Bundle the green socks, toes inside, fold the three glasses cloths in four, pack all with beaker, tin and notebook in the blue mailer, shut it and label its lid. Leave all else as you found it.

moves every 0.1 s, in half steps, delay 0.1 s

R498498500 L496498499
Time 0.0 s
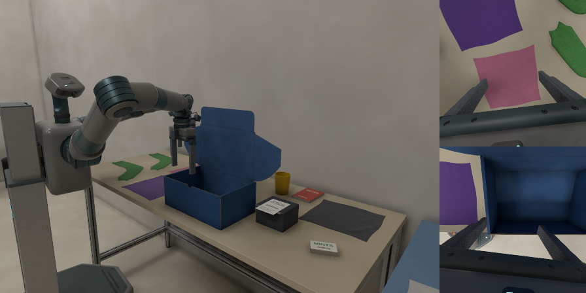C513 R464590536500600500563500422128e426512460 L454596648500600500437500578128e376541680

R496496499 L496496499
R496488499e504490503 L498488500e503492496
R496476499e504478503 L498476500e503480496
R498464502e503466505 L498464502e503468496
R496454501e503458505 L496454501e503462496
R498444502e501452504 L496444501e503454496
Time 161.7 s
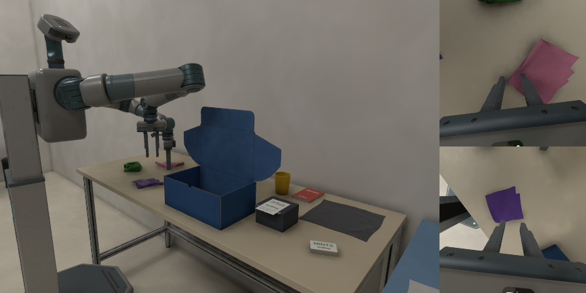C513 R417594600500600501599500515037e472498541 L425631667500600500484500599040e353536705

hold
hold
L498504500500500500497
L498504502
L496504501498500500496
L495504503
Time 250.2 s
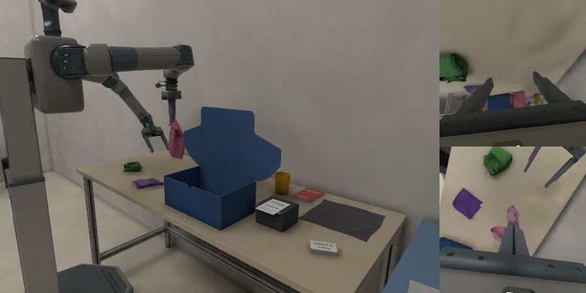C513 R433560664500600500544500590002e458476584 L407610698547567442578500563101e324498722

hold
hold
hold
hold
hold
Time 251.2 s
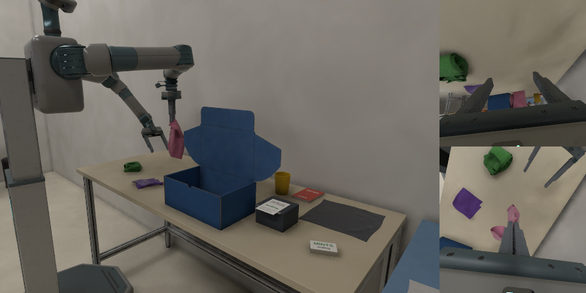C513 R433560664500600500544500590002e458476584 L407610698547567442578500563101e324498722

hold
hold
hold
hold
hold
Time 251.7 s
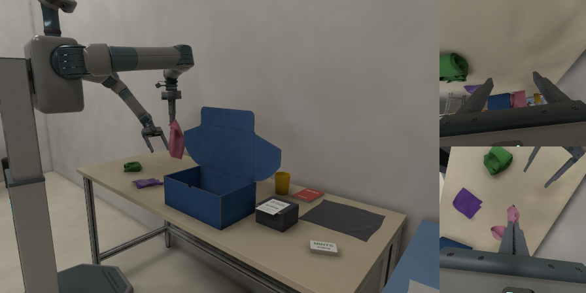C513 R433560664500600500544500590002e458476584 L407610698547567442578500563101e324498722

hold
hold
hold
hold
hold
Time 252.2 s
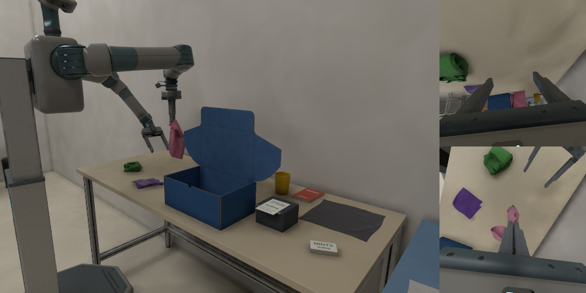C513 R433560664500600500544500590002e458476584 L407610698547567442578500563101e324498722

hold
hold
hold
hold
hold
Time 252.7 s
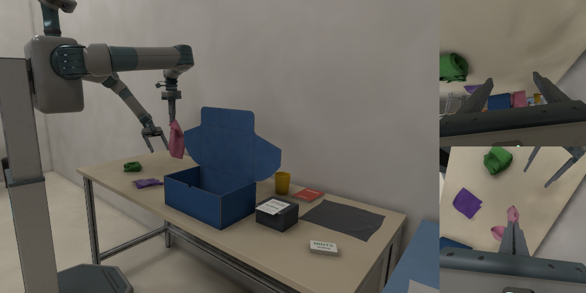C513 R433560664500600500544500590002e458476584 L407610698547567442578500563101e324498722

hold
hold
hold
L502492486498498498500
L506484475497492495500e481510505
L508472459493486491500e454516512
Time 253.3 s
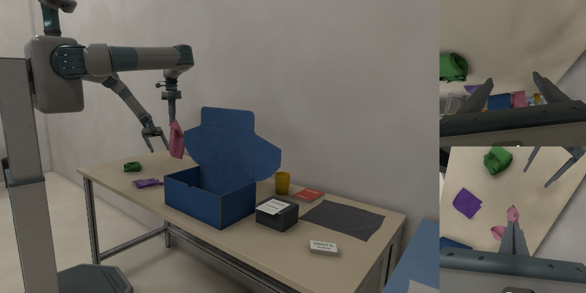C513 R433560664500600500544500590002e458476584 L408609697548566442577500564101e323498722

L512462447490482488500e435524513
L513456441488480486500e436528511
L515454438488478486500e440528508
L515458439488478486500
L514462443488480488500
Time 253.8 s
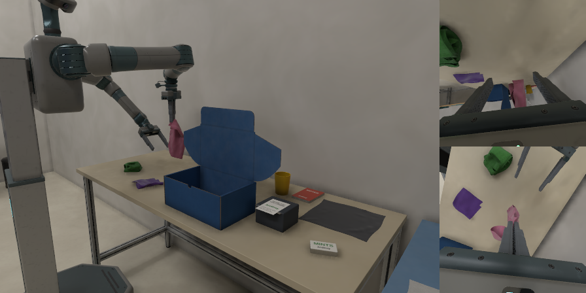C513 R433560664500600500544500590002e458476584 L411602685561557446567499574101e308502725

L511468455489484490500
L507476467493488493500
L503486480
hold
hold
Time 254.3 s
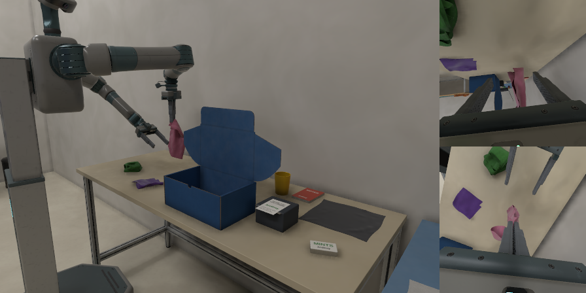C513 R433560664500600500544500590002e458476584 L412596678570550449559500581101e302507725

hold
hold
hold
hold
hold
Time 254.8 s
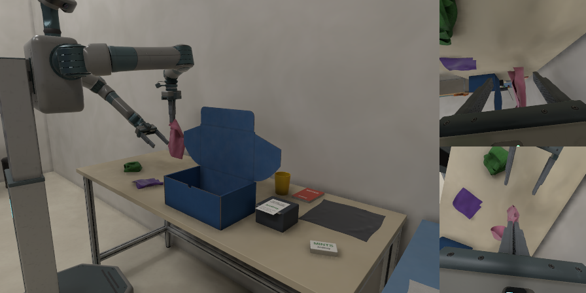C513 R433560664500600500544500590002e458476584 L413596678570550449559500581101e302507725

hold
L503500492500494500494
L508502489500486498483
L515506482500476498500
L517510478500470498489
L522510477500464498500
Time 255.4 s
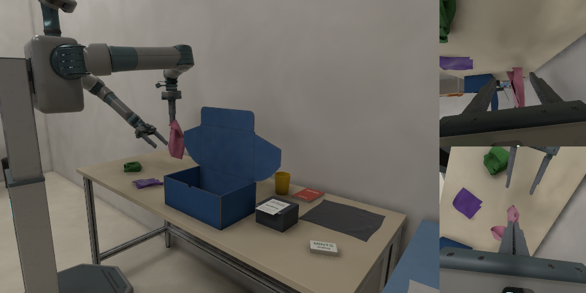C513 R433560664500600500544500590002e458476584 L414597676575550456551499586073e297514723

L522512477498460498488
L520512477498460498500
L519512479500460498489
L519510479500460498500
L519512479501458496488
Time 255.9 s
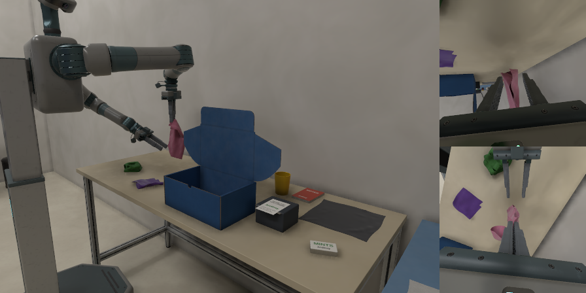C513 R433560664500600500544500590002e458476584 L419600671585549479524500597050e288539712

L519512479501458496500
L519512479501458496491
L517510480501460496500
L515508480500464498496
L512506484500472498500
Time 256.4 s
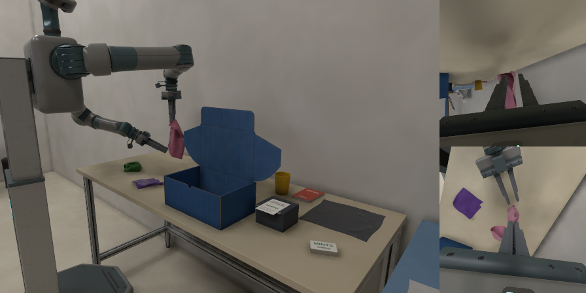C513 R433560664500600500544500590002e458476584 L423604667588547506493500600025e287561694

L508504487500480498500
L503502492500488498500
hold
hold
hold
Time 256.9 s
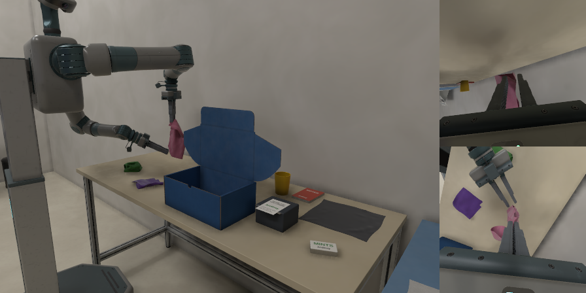C513 R433560664500600500544500590002e458476584 L425605665587547517481500598025e288567688

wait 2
L502502498500500500495
L506506501500500500489
L510512503
L513516506
L517516507e522498503
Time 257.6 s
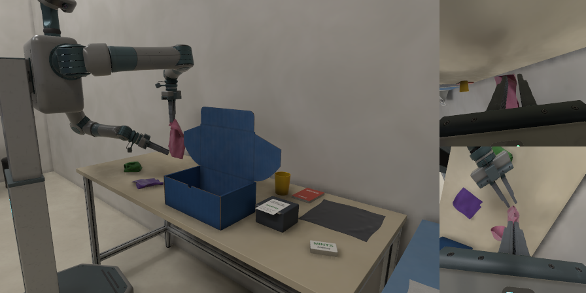C513 R433560664500600500544500590002e458476584 L426606666587547517481500598015e290567687

L521514505e526498504
L524510503e528500502
L524510501e527502498
L520506501e523502497
L514504500e516502498
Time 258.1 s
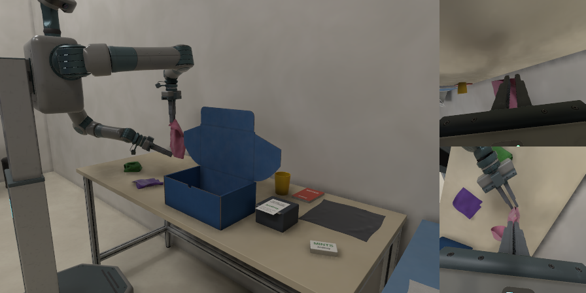C513 R433560664500600500544500590002e458476584 L431609667587547517481500598014e294567687

Le510500499
hold
hold
hold
hold
L500498498500500500493
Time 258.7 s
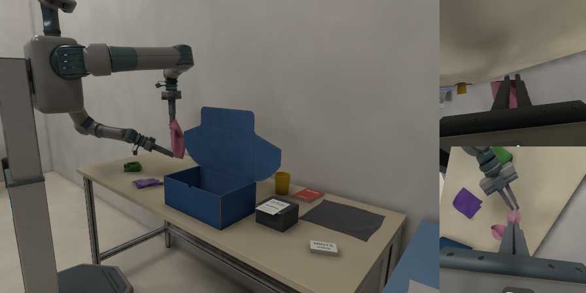C513 R433560664500600500544500590002e458476584 L432610668587547517481500598014e295568687

L500498498500500500493
L498498498500500500495
L498498498
hold
hold
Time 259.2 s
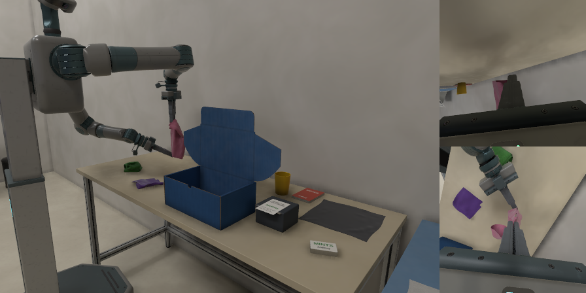C513 R433560664500600500544500590002e458476584 L432610668587547517481500598000e295568687

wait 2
R498498500500496500500 L484494498499502504510
R496498501500494500500 L468488499499504506512
R493498503500490500500 L443480500499506510500
R493500505500486500500 L425476501498508514509
R491500507500484498500 L416476508498510516500
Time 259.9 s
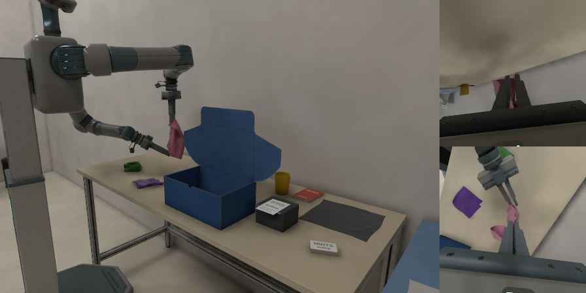C513 R432560665500600500539501592002e457476585 L424607668585552514484500599021e290563693

R489502508502482498500 L419478517499512518504
R484502516502478500500 L425482530501514518500
R478504523502476500500 L430486540503516519505
R469506532500476500500 L428490552506518517500e458406567
R458508540500476500500 L425490560506518517505
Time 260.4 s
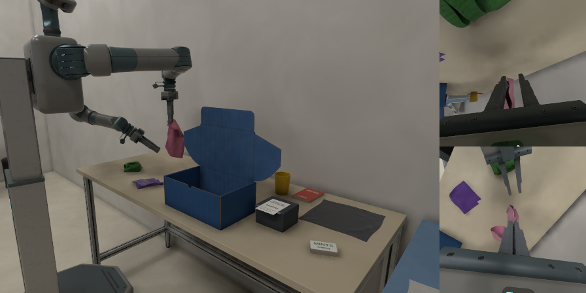C513 R428561669500600500524500597002e454478589 L407604675578563506495497600030e279546707

R451510547500474500500 L424490566505518519500
R446512553502474498500 L424490568505518519505
R444514554502474498500e447514561 L425492568505518519500
R444514554502476500500e442514562 L425494568505518519505
R444516553500476500500 L430494567507518519500
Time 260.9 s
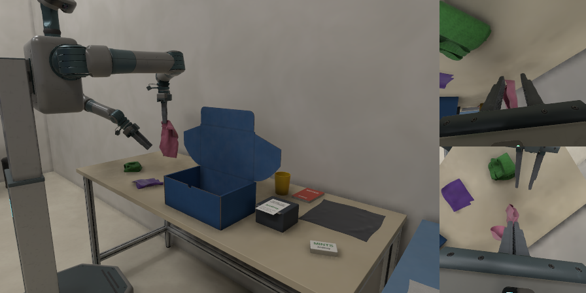C513 R417564682500600500504500600002e444481602 L390603691569573499510493599045e268524717

R444518549502474500500 L434494565507518519505
R449520543502474500500 L439496560508518517500
R456520536502474500500 L444500554505518519503
R463524529502474500500 L452504550505522521500e506438517
R468530524502472498500 L463508547503526521504
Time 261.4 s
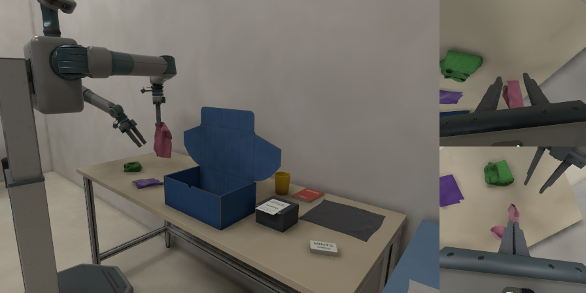C513 R406569692500600500484500599002e433486612 L376603705557582493525491596053e264508721

R473536518502470498500 L472514551503530521500
R474540514500470500500 L479518547501532522503
R480540509500470500500 L488518539501532522500
R488536500502474500500 L498518526501530520500
R508530475504482503500 L511518510501524518500
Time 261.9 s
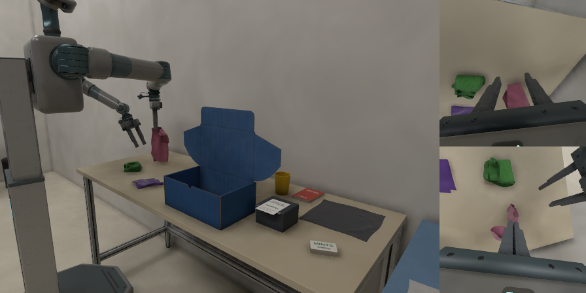C513 R401578695500600500463500593002e427492615 L372607715540590483548496588060e272502724

R528524449506492503500e552510461 L521518493502518514500
R549522426505498505500e575506440 L529516482502514514500
R557522415505500505500e581504429 L530514476504514513500
R554528417505500507500 L530512476505510511500
R547534424505500505500 L524510477
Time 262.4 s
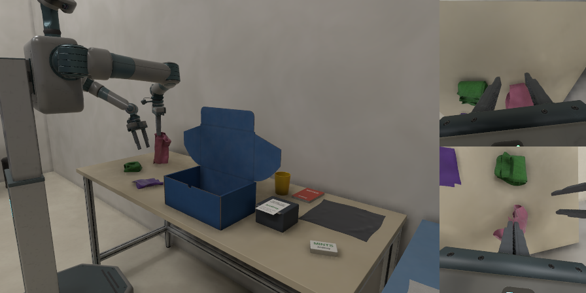C513 R410584681497600505459495591002e443494602 L378611713528594480559500581060e285505725

R542544431503500505500 L519510479503500505500
R540548435503500505500 L517508478
R541554437 L519508479502500502500e538504500
R541556441504500503500 L519506479501500504500
R539562443504500503500 L521504479503500505500
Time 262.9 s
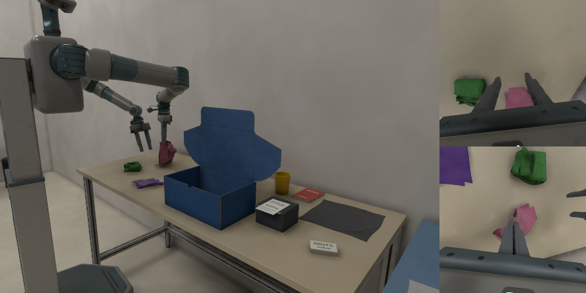C513 R420596667494600507460491591002e454501587 L382613709525595481559500581060e292506725

R536564449506500503500e523538451 L519504481503500505500
R529566454e516538458 L517504482504500503500
R526560461504500503500e511536463 L514502484504500503500
R519550466504500503500 L510502487
R514534476 L508500489502500502500
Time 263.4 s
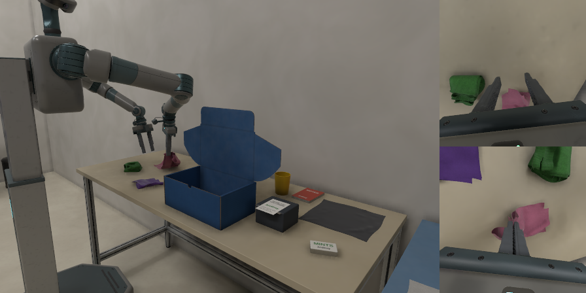C513 R427610658492599510460487591002e458509577 L386615705523596483559500581060e298506725

R508518485 L505500493
hold
hold
R498498498
hold
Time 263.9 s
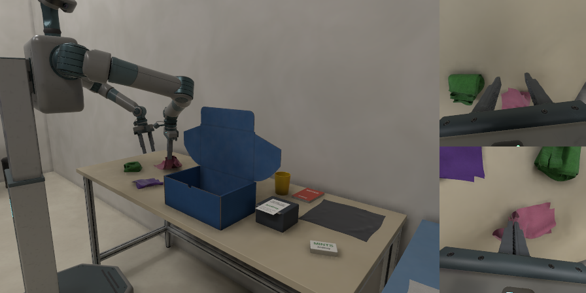C513 R428612657492599511460487591002e459510575 L387615705522596483559500581060e299506725

hold
R503500492500494500500 L503498490502502500497
R506500485498488498500 L510500483502504502500
R509502477497478495500 L518502474502506502496
R512504469497472493500 L525504469501506504493
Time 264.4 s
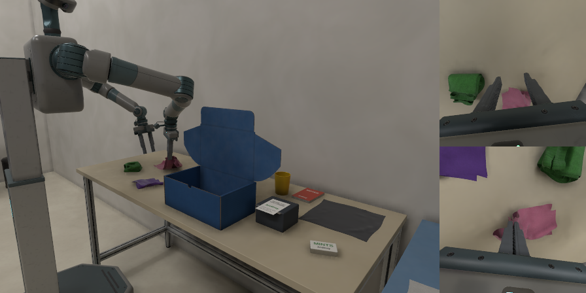C513 R429613655492599509454488588002e459510575 L389615703521596484561500580054e302507725

R515506466495466491500 L527504466503506505500
R515508464495464491500 L527506466503506505497
R515512466493464491500 L527508466505506505500
R513516466493464493500 L525510469505506505500
R511520465493466493500 L522512471507504505500
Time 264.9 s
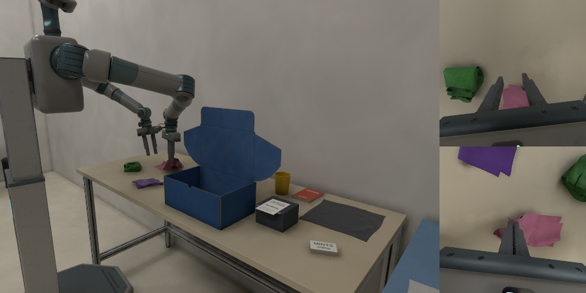C513 R432615648497600504432495573002e460509574 L395617696517598485564500577047e311509723

R511520469495468495500e500498502 L520512475507504505497
R508516475495474495500e497500506 L515510478505504505500
R507510483497482495500e497502506 L510506483
R504504488498490498500e497502506 L505502491
Re500500500 L503500496502500500500
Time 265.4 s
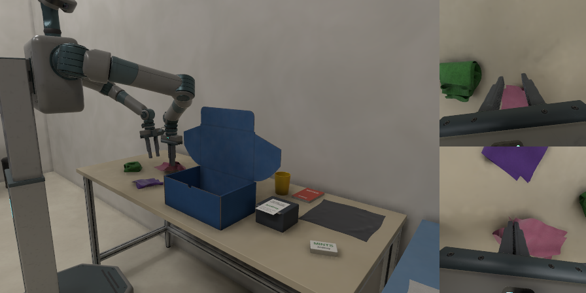C513 R434619643500600500420500559002e460509574 L398620692513598488566500575044e318511721

L500498498
R498498498
hold
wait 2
R499502496500500500511
R497506495500500500527
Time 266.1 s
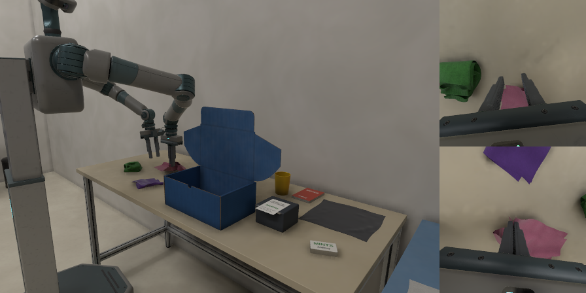C513 R434619643500600500419500559002e460508574 L398620692513598489566500575044e319511721

R495508493
R495506495500500500514
R495504495
hold
hold
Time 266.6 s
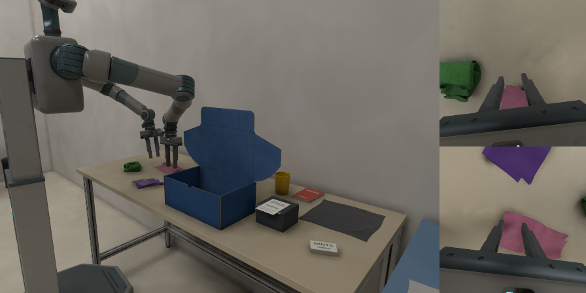C513 R433621642500600500419500559043e460509574 L398620692513598489566500575044e319511721

hold
R502486498500504500500
R506474501502512498500
R514460504502520498500
R515456506502528498500
R519458511500534500500
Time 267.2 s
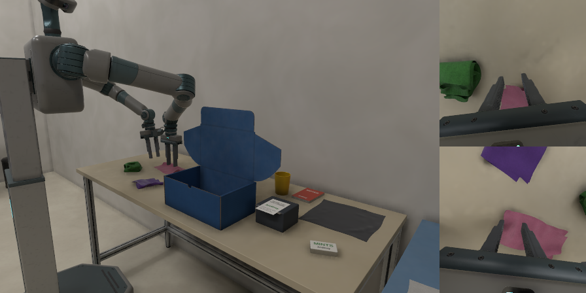C513 R435616643500600500424500565043e461506573 L398620692513598489566500575044e319511721

R519466511500538500500
R518474513500538500500
R518480513500536500500
R515484510500530500500
R509488505500522500500
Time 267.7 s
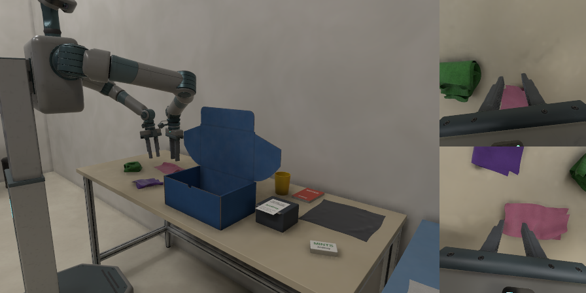C513 R439610646500600500446500584043e462504573 L398620692513598489566500575044e319511721

hold
R502496498
hold
R500498498
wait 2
R499496496500504500500 L502498498500506500500
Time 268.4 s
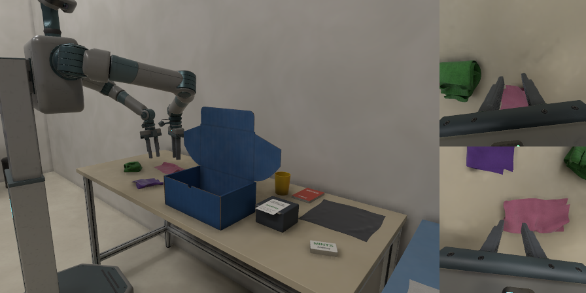C513 R440609647500600500452500588043e462504573 L398620692513598489566500575044e319511721

R497492493500510500500 L506498499502514500500
R495488489500518500500 L512496500504524501500e525494494
R496484485500524500500 L516496500506532499500e531494492
R494482483500526500500 L518496501506538499500e531492492
R494482483500528500500 L518496501506540499500
